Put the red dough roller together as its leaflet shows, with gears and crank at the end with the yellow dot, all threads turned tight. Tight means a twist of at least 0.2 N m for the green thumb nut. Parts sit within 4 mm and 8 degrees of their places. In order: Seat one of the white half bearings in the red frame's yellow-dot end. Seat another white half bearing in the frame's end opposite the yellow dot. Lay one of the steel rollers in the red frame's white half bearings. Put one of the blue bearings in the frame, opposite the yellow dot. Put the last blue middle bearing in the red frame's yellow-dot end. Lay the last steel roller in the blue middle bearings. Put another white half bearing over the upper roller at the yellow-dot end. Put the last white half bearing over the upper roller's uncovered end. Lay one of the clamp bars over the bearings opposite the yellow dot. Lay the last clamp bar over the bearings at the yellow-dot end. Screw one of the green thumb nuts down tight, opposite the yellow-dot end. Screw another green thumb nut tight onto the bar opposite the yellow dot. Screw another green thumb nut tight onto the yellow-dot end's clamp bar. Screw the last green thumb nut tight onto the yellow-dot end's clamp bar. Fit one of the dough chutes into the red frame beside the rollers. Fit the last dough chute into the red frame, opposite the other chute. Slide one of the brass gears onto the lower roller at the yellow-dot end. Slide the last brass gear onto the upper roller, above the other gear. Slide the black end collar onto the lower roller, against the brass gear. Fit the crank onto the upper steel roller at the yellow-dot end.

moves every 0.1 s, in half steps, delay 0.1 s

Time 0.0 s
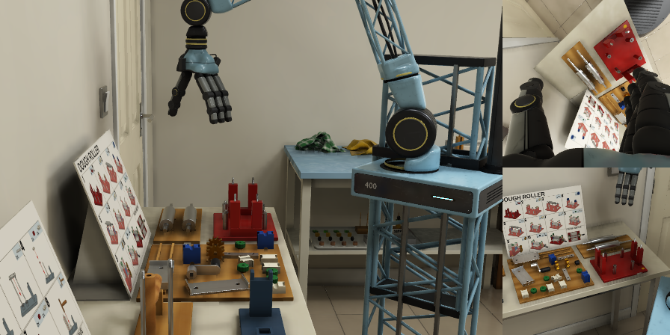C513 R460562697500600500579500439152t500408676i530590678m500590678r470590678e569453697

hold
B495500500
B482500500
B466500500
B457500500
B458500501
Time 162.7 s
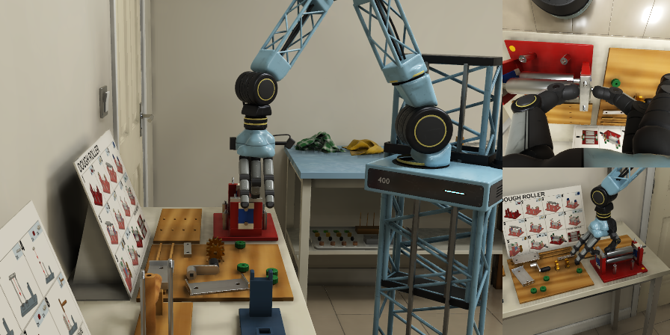C513 R502608650500600500506500400021t500477658i530625657m500521660r470624657e569458696

R473464479500478500500m500501500
R461478468501464498500
R453494462501452498500
R447506461500442500500e439530507
R447512461499438502500e435534509
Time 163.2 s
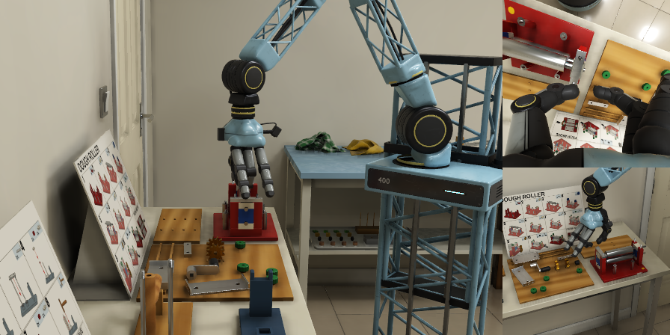C513 R492602643501600500535500406023t500476658i530625657m500522660r470625657e566459697

R448514459499436502500
R449516457500436500500
R450516460500436500500
R449518462499436502500
R450518460499438502500
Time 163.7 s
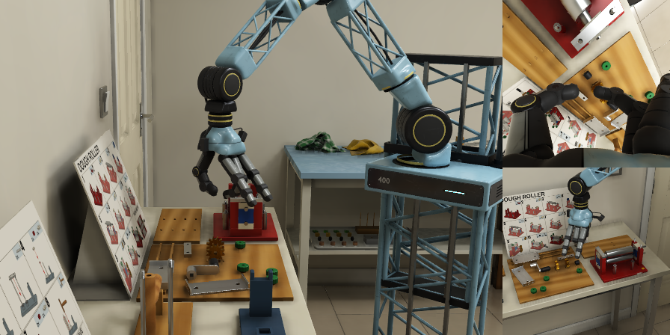C513 R479606633501600501582500442023t500476658i530625657m500522660r470625657e549469698

R450520460499438502500
R451526461499436502500
R455536466499436502500
R460544470499438502500
R469554474499446502500
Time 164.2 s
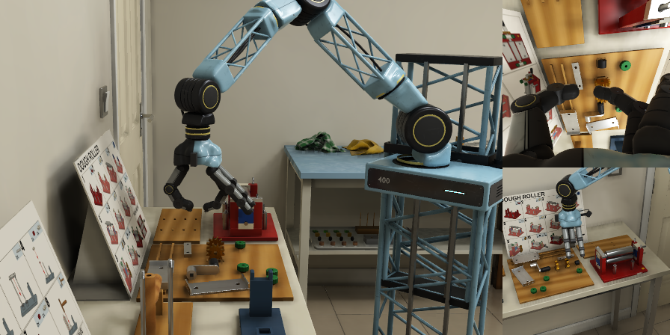C513 R466613623500600500600500497023t500476658i530625657m500522660r470625657e533483697

R478562482499460502500
R486558488499474502500
R495546494
R501530498
R502518501500500500500
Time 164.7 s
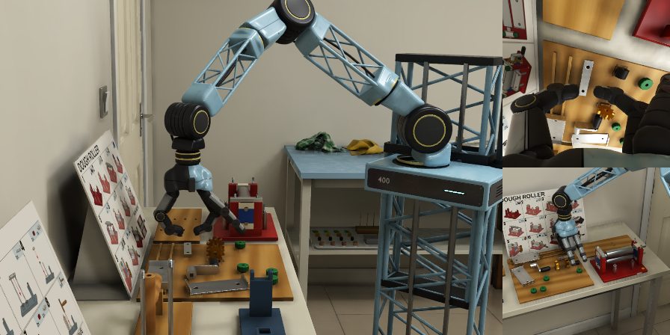C513 R462626619500600500597500524023t500476658i530625657m500522660r470625657e523495696

R499508502
R500504500
hold
hold
hold
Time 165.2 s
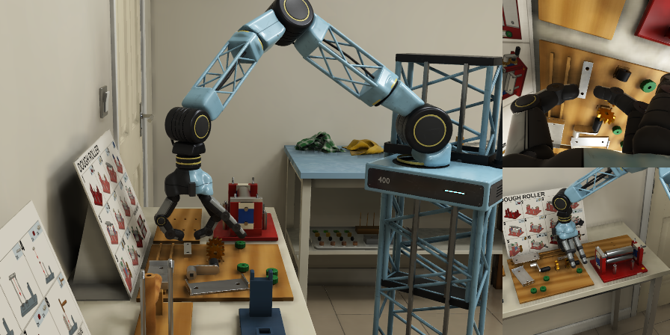C513 R462629619500600500597500524023t500476658i530625657m500522660r470625657e522496695

hold
R500508500
R500518500500500503500e494510501
R500526500e490514500
R500524500e492512497
R500520500
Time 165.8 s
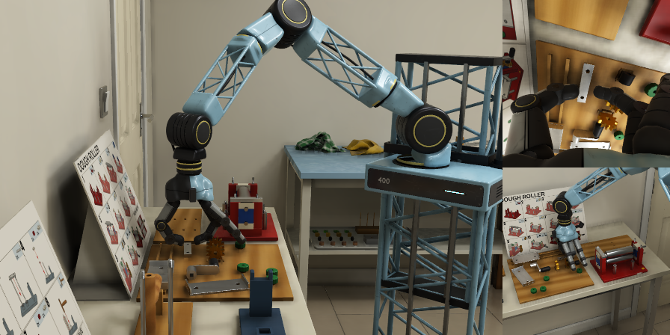C513 R462633619499600500597501524023t500476658i530625657m500522660r470625657e521498695

R500514500
R500506500
hold
Rt500502500m500498500
Rt500506500m500494500
hold
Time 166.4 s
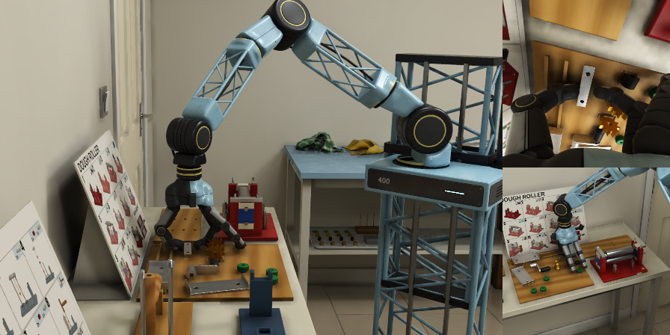C513 R462635619499600500597501524021t500477658i530625657m500521660r470625657e520500695

Rm500494500
Rt500503500m500494500
Rt500500499m500498500
Ri500498501m500497498r500499501
Rt500503497i500495504m500494496r500494505
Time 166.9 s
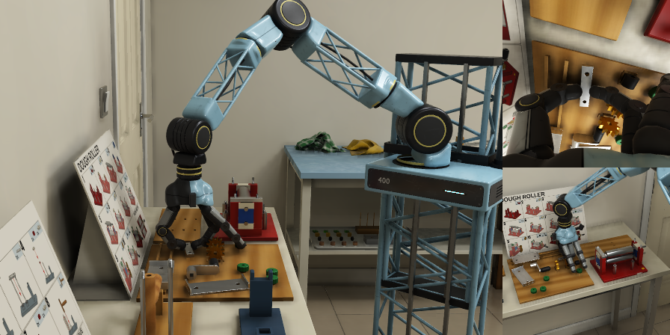C513 R462635619499600500597501524011t500481658i530625657m500515661r470625657e520500695

Rt500505497i500493506m500492495r500493506
Ri500492506r500492506
Rt500507497i500492506m500490495r500492506
Ri500492506r500492506
Ri500492505r500492505
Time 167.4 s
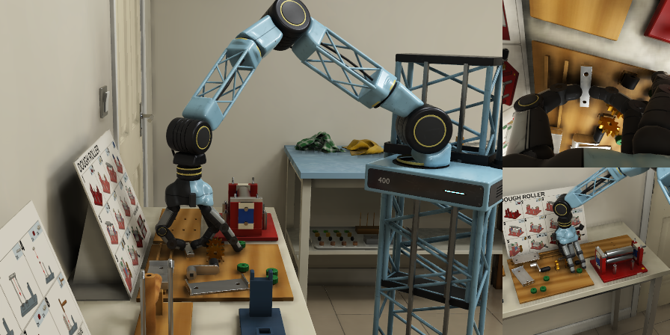C513 R462635619499600500597501524010t500481658i530614665m500514660r470614665e520500695

R500498500i500492505r500492505
R500486500i500492505r500492505
R500470500i500492505r500492505
R502446501i500492505r500492505
R500426503i500492504r500491504
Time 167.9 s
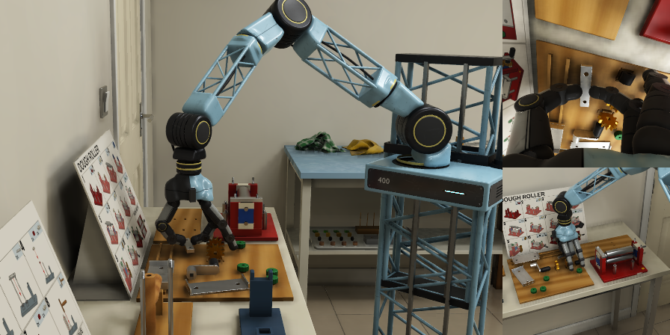C513 R462631619499600500597501524010t500481658i530603672m500515660r470603672e521498695

R503410507500506500500
R507406517500514500500r500495502
R517416539500528500500i500497501
R525432559501542498500
R530452572501552498500
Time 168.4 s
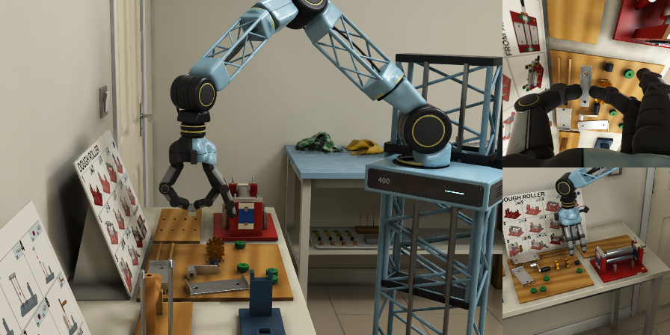C513 R464609625499600500600501509010t500481658i530595676m500515660r470595676e531485700

R533468579501556498500
R535480583500558500500
R535484583500560500500
R534484584501560498500
R535484583500558497500
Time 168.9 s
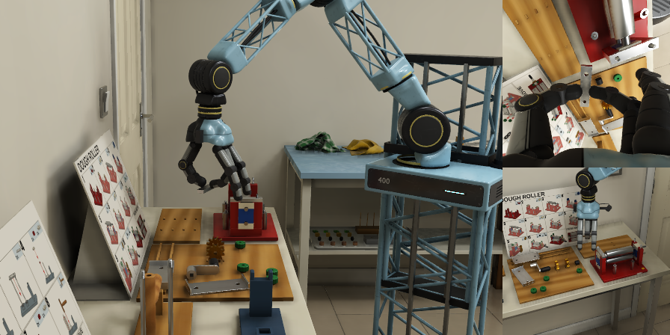C513 R473602646498600500591502458010t500481658i530594676m500515660r470595676e548470706

R535484583501558498500e554464521
R537484584501560498500e555466516
R535484583501560498500
R534484584501558498500
R535484583501558498500
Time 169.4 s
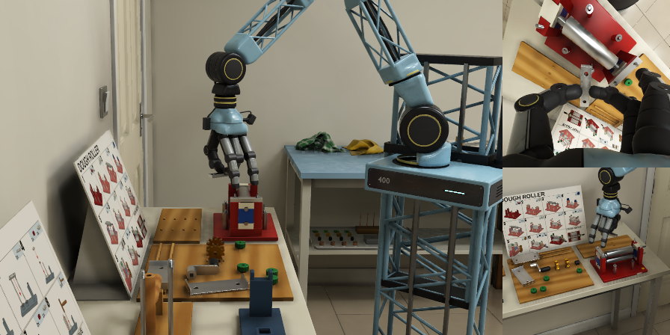C513 R482597668499600501556501417010t500481658i530594676m500515660r470594676e564460710

R534484584501558498500
R534484584501554498500
R535486583501546498500
R532494573501532498500
R525504562501518498500
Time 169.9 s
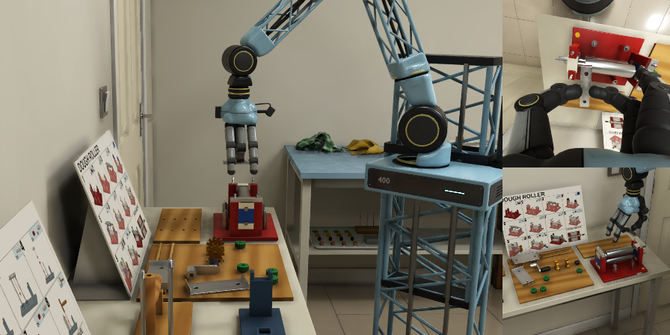C513 R491594690500600501511501401010t500481658i530594676m500515660r470594676e578454712

R517524539501508498500
R508540520
R501546506
R500540500
R500526500
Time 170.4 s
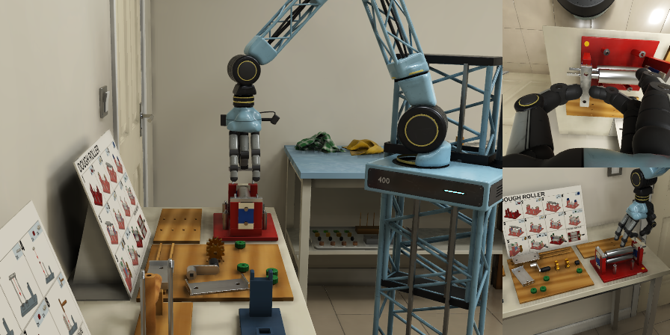C513 R494602697501600501506501400010t500481658i530594676m500515660r470594676e578454714

R502514501
hold
R501502498
hold
hold
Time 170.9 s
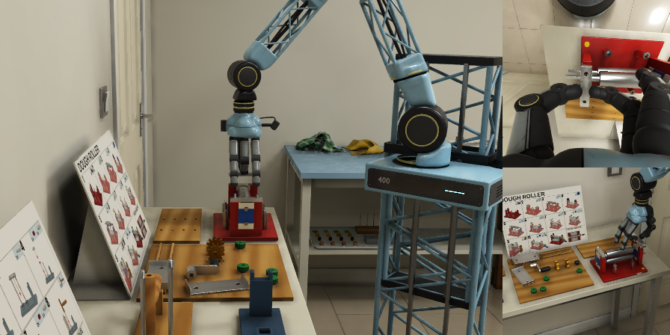C513 R494605697501600501506501400010t500481658i530594676m500515660r470594676e575455714

hold
R500500500
R500504500
R500506500
R501508498
R501510498500502503500
R500510500
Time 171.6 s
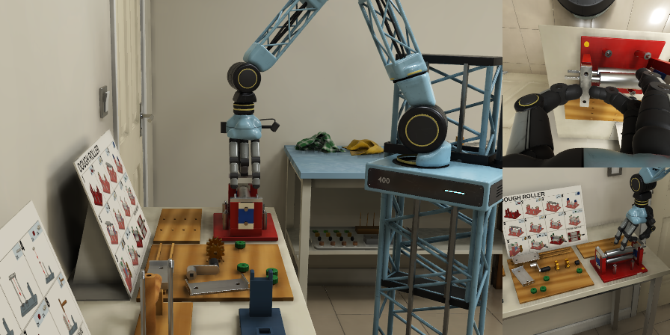C513 R494606697501600501506501400010t500481658i530594676m500515660r470594676e574456714

R500510500500500500500
R500510500
R500510500
R500510500
R500510500
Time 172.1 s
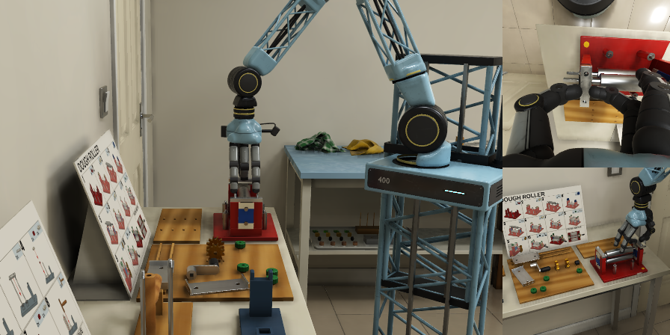C513 R494609697501600502505501400010t500481658i530594676m500514660r470594676e572456714

R500510500
R500508500t500503498m500495498
Rt500499500m500499500
Rm500501500
Rt500499500
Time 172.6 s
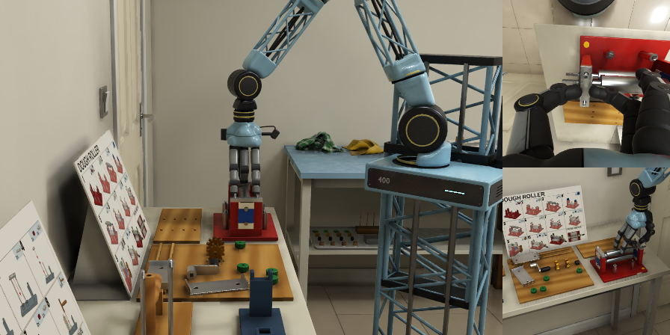C513 R494611697501600502505502400010t500481658i530594676m500514660r470594676e571457714

Rt500498500m500502500
Rt500496500i500514493m500505500r500514493
Ri500520489m500506500r500517491
Ri500522486r500517490
Ri500516489r500516489
Ri500511491r500513490
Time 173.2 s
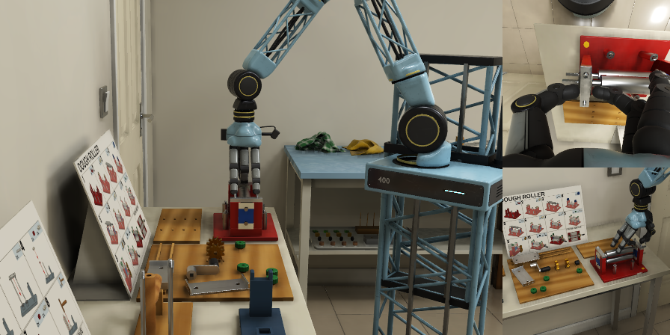C513 R494611697500600502505501400021t500477658i530615665m500521660r470612667e571457714

Ri500506495r500510492
Ri500502498
hold
Ri500505496
hold
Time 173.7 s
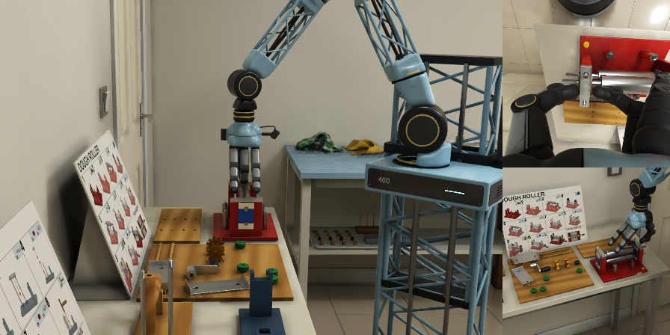C513 R494611697500600502505501400022t500476658i530621660m500521660r470624657e571457714

R500492500i500503497
R500476500
R501456496500498500500t500497500m500503500
R500440486500496500500t500496500m500504500
R500440466500492500500e537486492
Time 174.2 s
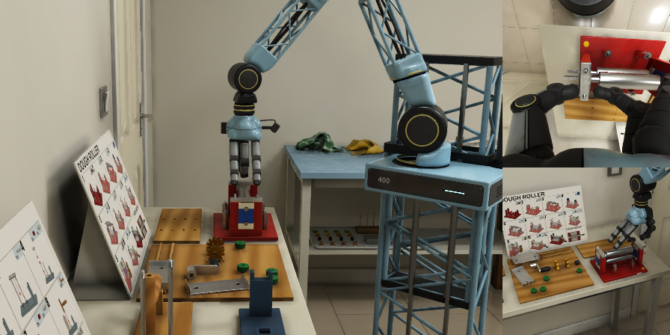C513 R494605696500600501506501400024t500475658i530625657m500523660r470624657e574456714

R500452444500488500500
R501472425500482500500
R499492407498476499500
R499508400498472499500
R498514398498472499500
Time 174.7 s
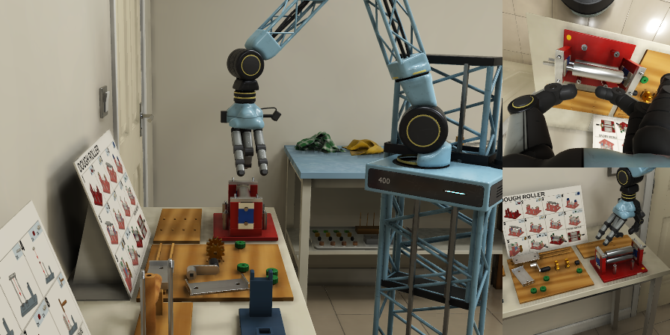C513 R494596678500600501522501402029t500472658i530625657m500525661r470624657e579454710

R500516398500472500500
R500516398500472500500
R502516396497470500500
R499514397497472500500
R499518400497472500500
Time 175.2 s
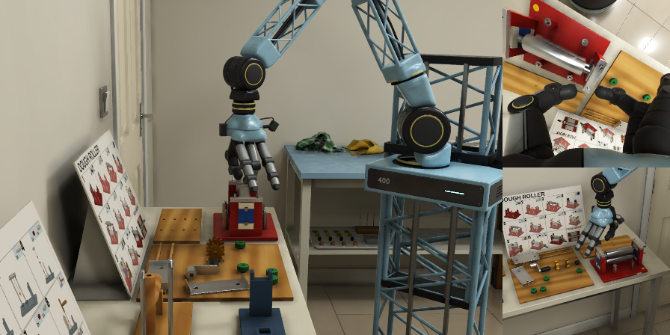C513 R494600651500600501547501412029t500472658i530625657m500525661r470624657e569458703

R499526400499472502500
R500542412500474500500
R501558425498478499500e437540471
R499572448497484500500e439540475
R499578473e448538476
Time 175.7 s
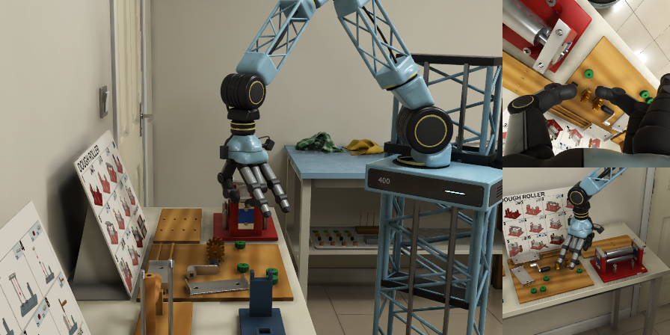C513 R494611628501600501565500424029t500472658i530625657m500525661r470624657e555466694

R502572490499496502500
R501558498
R500536500
R500518500
R499508502
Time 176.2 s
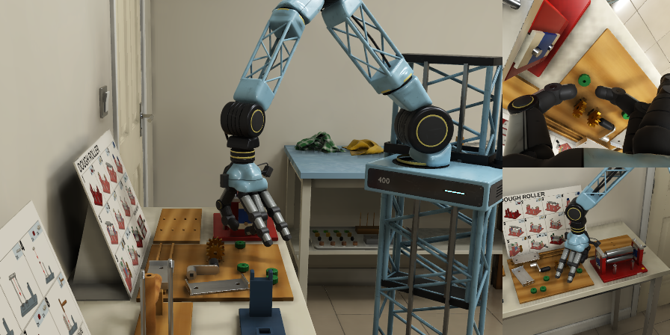C513 R494626626500600501567500426029t500472658i530625657m500525661r470624657e545474689

hold
hold
hold
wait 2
R502510501500498500500
R502518501500496500500
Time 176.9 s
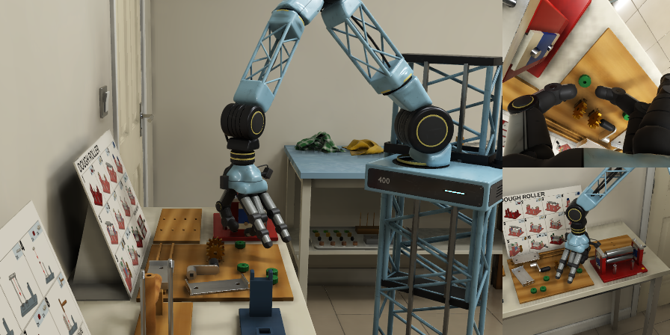C513 R494627626500600500567500426029t500472658i530625657m500525661r470624657e544474689

R500524500
R500524500500498500500
R500522500
R500516500
hold
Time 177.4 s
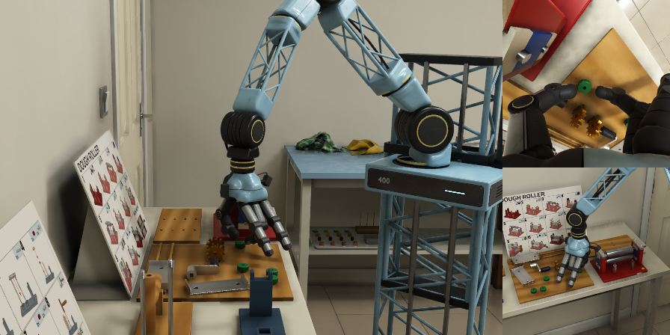C513 R494632626500600500569500428029t500472658i530625657m500525661r470624657e541477687

hold
Rt500504500m500498500
Rt500507500m500494500
hold
Rm500494500
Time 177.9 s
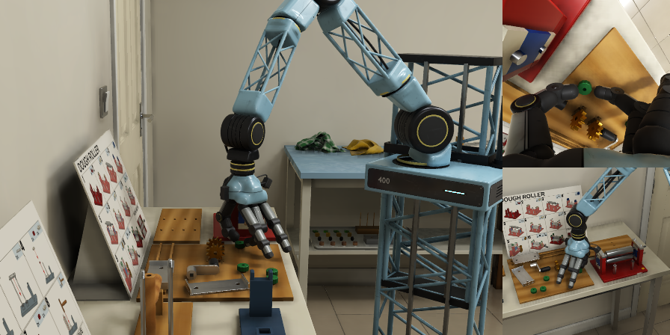C513 R494633626500600500569500428022t500476658i530625657m500522661r470624657e541477687

Rt500503500m500494500
Rt500498499m500498499
Rt500500498i500497503m500495497r500497502
R500502500t500503497i500493506m500493496r500493506
Ri500493506r500493506
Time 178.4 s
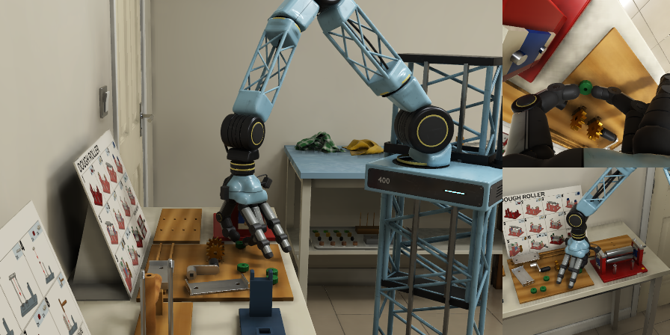C513 R494633626500600500569500428018t500477658i530624658m500518660r470622659e541477687

Rt500506498i500492506m500492497r500492506
Ri500492506r500492506
Ri500492506r500492506
Ri500492505m500492496r500492505
R500498500i500492505r500492505
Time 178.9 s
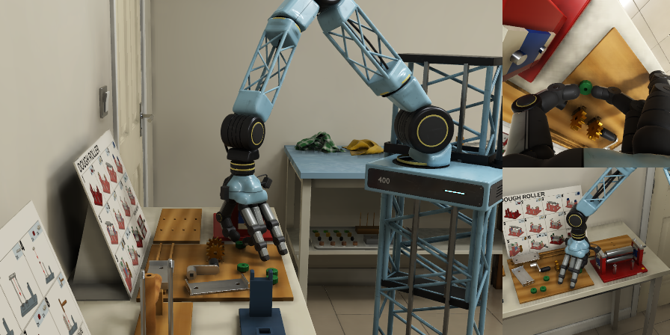C513 R494633626500600500569500428018t500477658i530611668m500518660r470611668e541477687

R500486500i500492505r500492505
R500470500500498500500i500492505r500492504
R502450501500494500500
R500438503500488500500
R498436506500468500500r500496502
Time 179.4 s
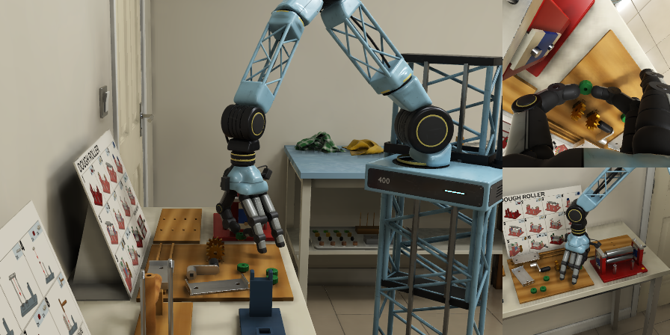C513 R494626626500600500571500430018t500477658i530600674m500518660r470599675e544475689

R498444510498450499500
R496452517498440499500
R496458519500436500500
R497462522500434500500
R495466528500436500500
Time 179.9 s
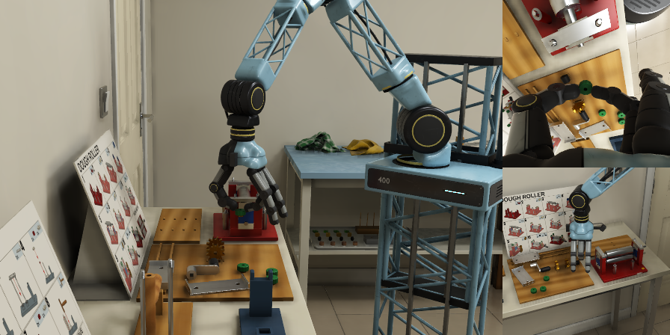C513 R493612630499600500596500471018t500477658i530600675m500518660r470595676e549470700

R493468534501436498500e500502556
R494472537501436498500
R493478539500436497500
R491480540498436499500
R491482540500440500500
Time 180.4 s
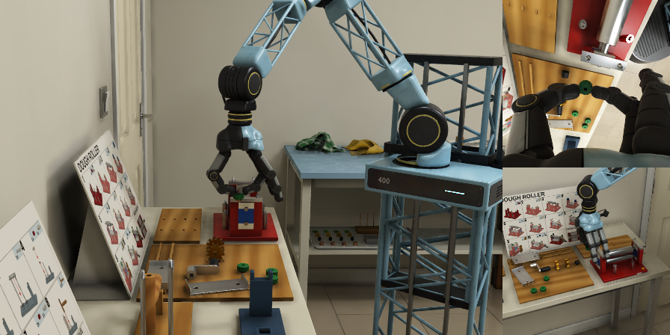C513 R492604639501600500595500530018t500477658i530600675m500518660r470595676e550470714

R494484540500446500500
R495486538501458498500
R494488537501472498500e498512548
R496498527500486500500e490518542
R497510515500494500500e487518530
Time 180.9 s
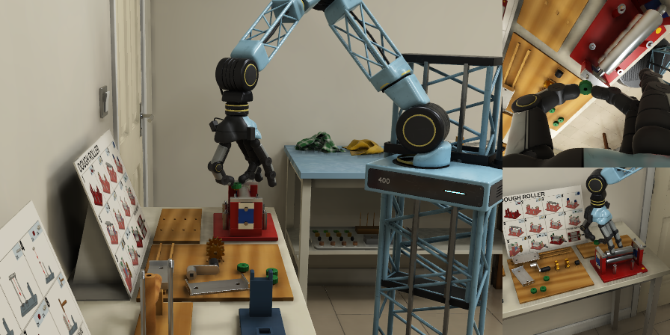C513 R490601648501600500578499563018t500477658i530600675m500518660r470595676e550471726

R498514506e488512511
R500510500
hold
hold
hold
hold
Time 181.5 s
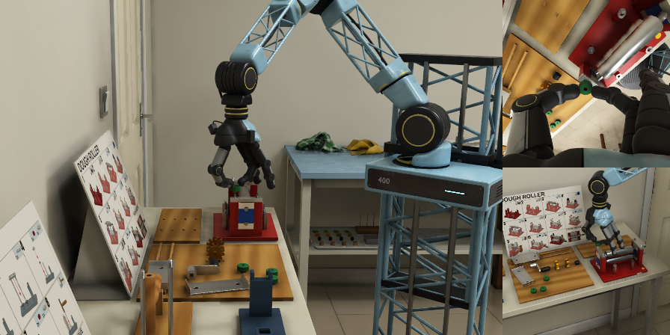C513 R490603650501600500576499565018t500477658i530600675m500518660r470595676e548474730

R500500500
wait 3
R498502499
R498504499499500502500
R498506499
R500506500
R500508500
R500508500
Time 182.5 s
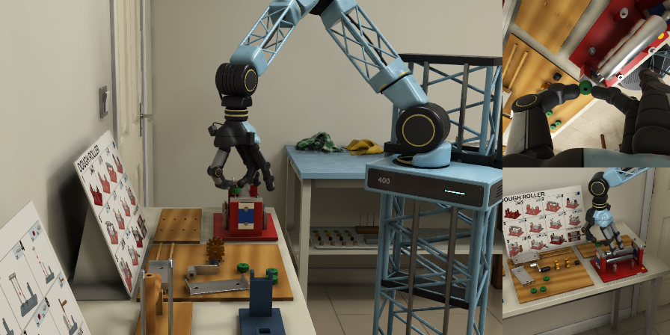C513 R489604650500600500576500565018t500477658i530600675m500518660r470595676e548474730

R500498500
hold
hold
hold
hold
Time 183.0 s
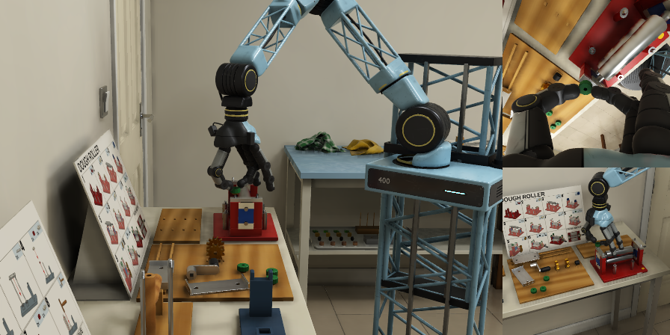C513 R489604650500600500576500565018t500477659i530600675m500518660r470595676e548474730

hold
hold
R500502500
hold
R502504501
hold
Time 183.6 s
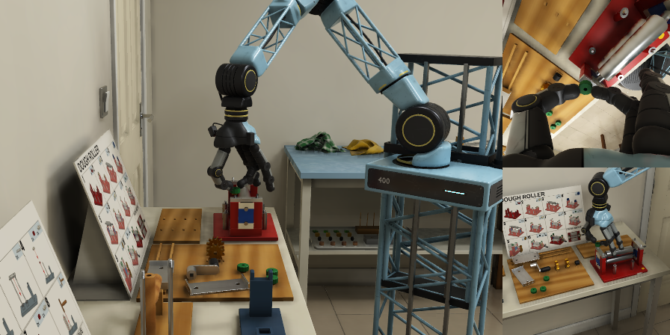C513 R489604650500600500576500565018t500477659i530600675m500518660r470595676e547474730

R500502500
hold
R500500500
R500502500
hold
